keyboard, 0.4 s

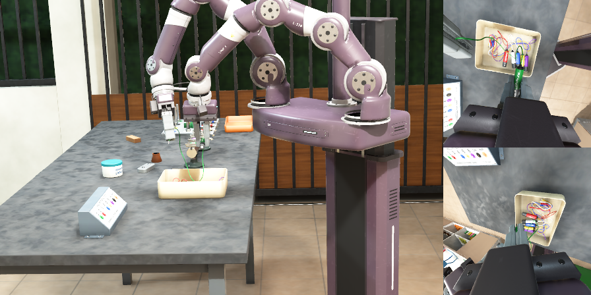R -175 464 2154, 13 90 -42, -11 44 89, 5. L -75 471 2094, 2 98 20, 100 0 -8, 15. Base. Camera 644, -1 23 97, 100 4 0

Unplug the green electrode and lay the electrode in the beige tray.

R> a3 f72 s5 x5 L> d13 f73 w21 i1 x7
